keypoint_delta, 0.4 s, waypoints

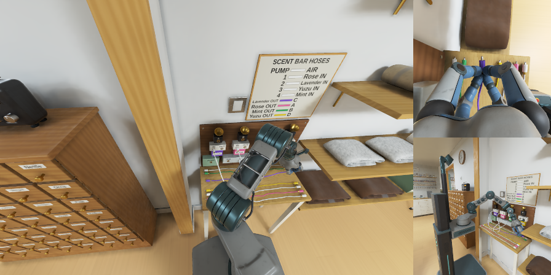R 530 729 528, 48 87 8, -49 34 -80, 6, tips 0 -14 157, 15 0 157, 0 11 158, -9 0 158. Base. Camera 811, 0 66 75, 100 0 0

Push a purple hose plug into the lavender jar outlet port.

R472424492545458511558460521t500524485i466500476m500462471r536500471 B500500500
